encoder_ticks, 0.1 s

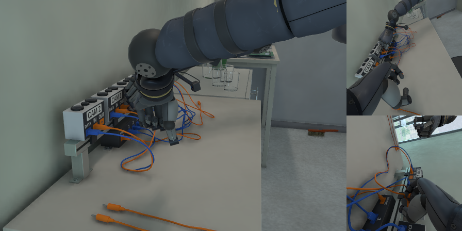R joints 50 8 -66 62 62 -28 -68, 655 95 109, 65 13 -75, -7 99 12, 0, tips 18 38 105, 19 54 108, 7 45 63, -10 43 56, -22 42 51. L joints 55 73 -76 90 121 -55 -61, 455 347 140, -15 -10 -98, -46 89 -2, 16, tips 17 -26 106, 18 -69 108, 6 -44 74, -10 -40 66, -21 -39 60. Torso joints 816. Base. Camera 275 953 397, 27 -91 -31, -96 -28 1
2619,2138,1301,2759,2757,1730,1277,0,18,38,105,19,54,108,7,45,63,-10,43,56,-22,42,51,2676,2879,1181,3074,3422,1421,1353,16,17,-26,106,18,-69,108,6,-44,74,-10,-40,66,-21,-39,60,816,0,0,2048

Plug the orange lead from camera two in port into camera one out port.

2616,2142,1302,2767,2748,1728,1286,0,19,44,103,20,47,104,7,45,63,-10,43,56,-22,42,51,2675,2879,1181,3074,3422,1421,1353,16,17,-25,106,18,-69,108,6,-44,73,-10,-40,65,-21,-39,60,816,0,0,2048
